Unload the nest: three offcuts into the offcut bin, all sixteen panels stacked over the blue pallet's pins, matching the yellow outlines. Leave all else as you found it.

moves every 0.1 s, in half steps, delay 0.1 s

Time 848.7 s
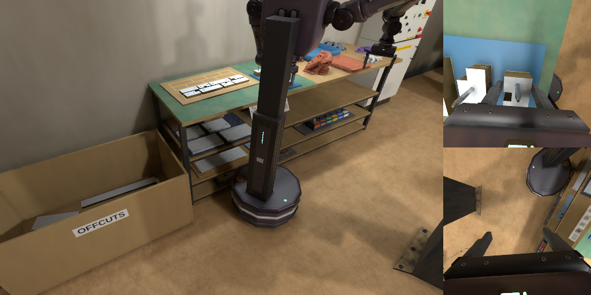C537 R705629592500600500418500557110e686523530 L618693705500600500551500414063e558630645

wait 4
L498498500
hold
hold
L498482498
L498462500
L495434505
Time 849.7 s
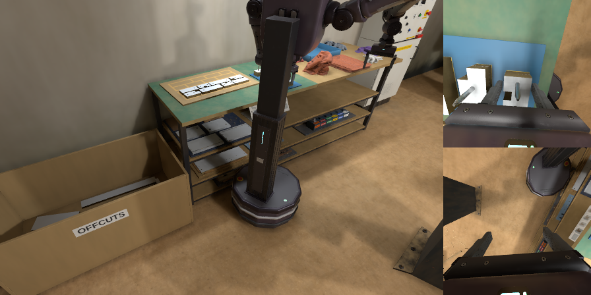C537 R705629592500600500418500557110e686523530 L619690705500600500551500414063e557630647

L487418510
L464432527
L441458549
L423482560
L413494561498498500500
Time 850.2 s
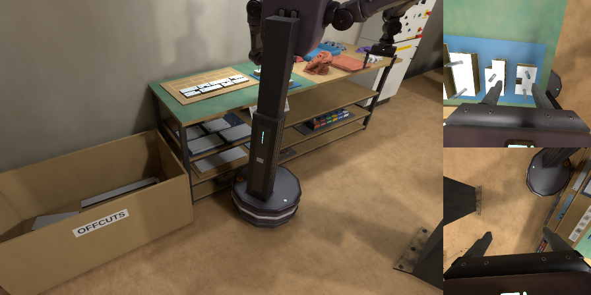C537 R705629592500600500418500557110e686523530 L610674713501600500551500414063e547629657

L404500556
L401500549
L396500540
L395498532e470504484
L392500522502498502500e471506478
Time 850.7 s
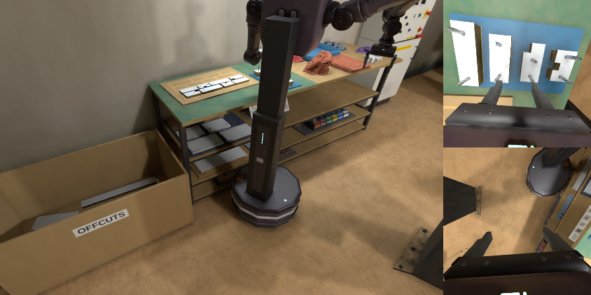C537 R705629592500600500418500557110e686523530 L584674727501600499552499414063e538630654

L391504514e473504478
L392514506
L393524500500498500500
L396532492
L399534486
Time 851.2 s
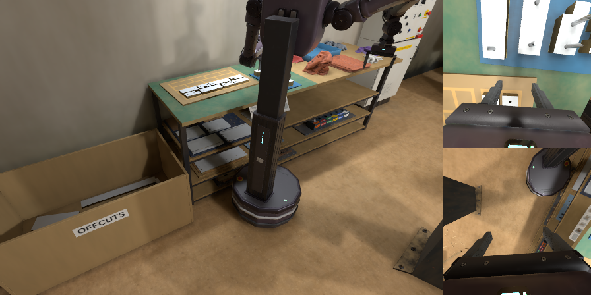C537 R705629592500600500418500557110e686523530 L554678729501600500553500415063e534632646

L397534482
L398532478
L397526470
L398518466500498500500
L396508464
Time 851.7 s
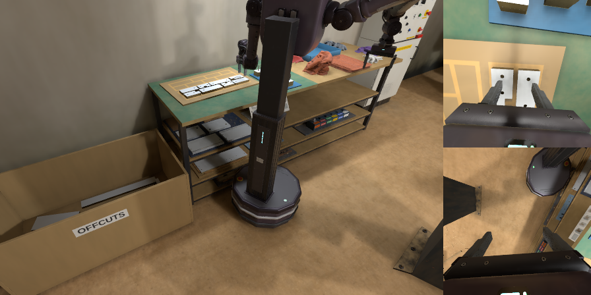C537 R705629592500600500418500557110e686523530 L527687723501600500553500415063e537633637

L398502462
L399500458
L401500454
L401500452500498502500
L402500450
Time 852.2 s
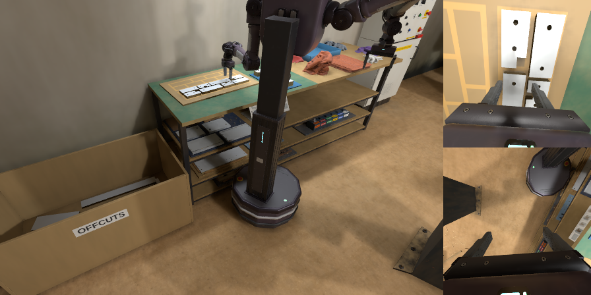C537 R705629592500600500418500557110e686523530 L499687712501600500554500416063e538633635

L404500447
L404500445
L405500443
L407498443
L407498441500498500500
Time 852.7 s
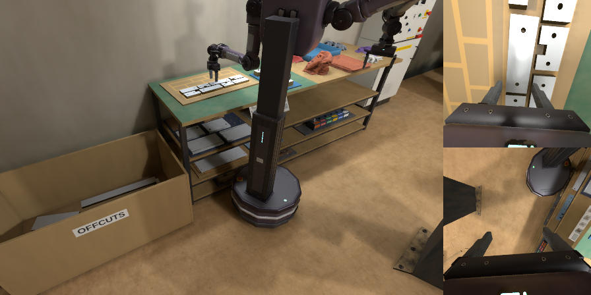C537 R705629592500600500418500557110e686523530 L473687697500600500554500416063e536632638

L407498439
L409498439
L413496440
L424496447
L441498458
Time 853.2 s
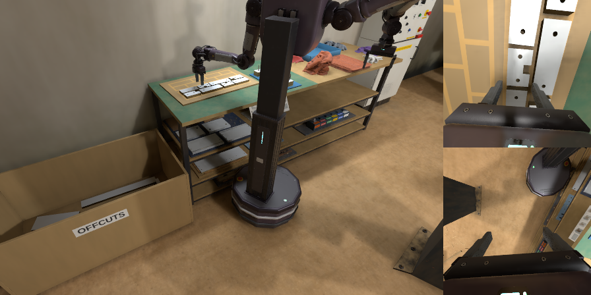C537 R705629592500600500418500557110e686523530 L449687681501600500555500417063e526631642

L463502473
L482506485
L493508493
L498506498
hold
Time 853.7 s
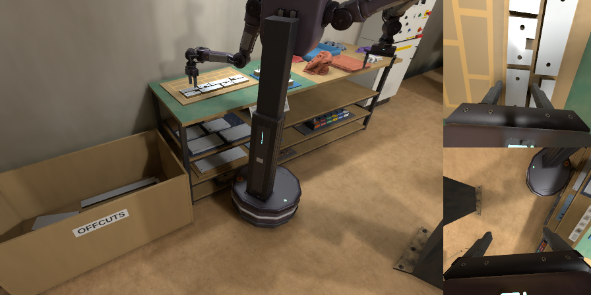C537 R705629593500600500418500557110e686523530 L442688677501600500555500416063e524630643

hold
hold
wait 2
L501500496
hold
hold
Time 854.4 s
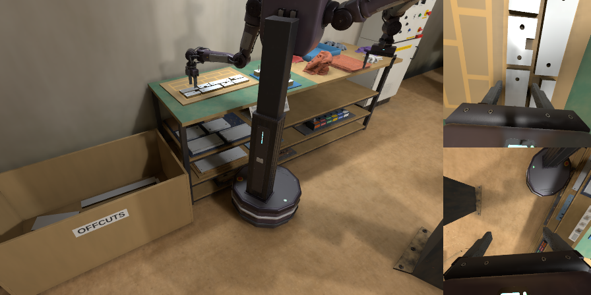C537 R705629593500600500418500557110e686523530 L442688676500600500555500416063e524630643

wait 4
L498508500
L498514500
L500520500
L500524498
L498524498
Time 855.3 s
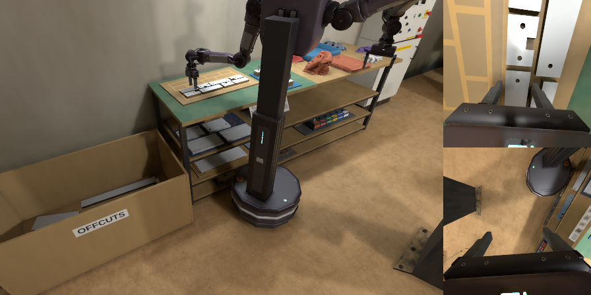C537 R705629593500600500418500557110e686523530 L442692677500600500555500416063e524630645

L498520498500500500460
L498514498500500500460
L500508500500500500460
L500504500500500500460
L500504498500500500490
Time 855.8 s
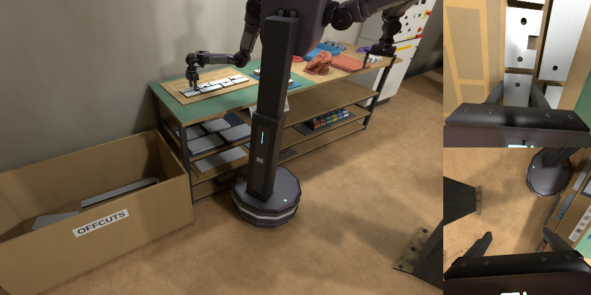C537 R705629592500600500418500557110e686523530 L442696676500600500555499417054e524630646

L500504498500500500490
L500504498500500500490
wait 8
L500486498
L502468500
L515454510
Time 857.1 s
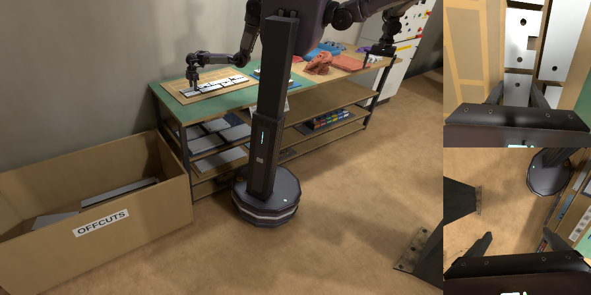C537 R705629593500600500418500557110e686523530 L442694677500600500555500417054e524630645

L535454523
L561470539
L584490552500502500500
L596500555
L596500553
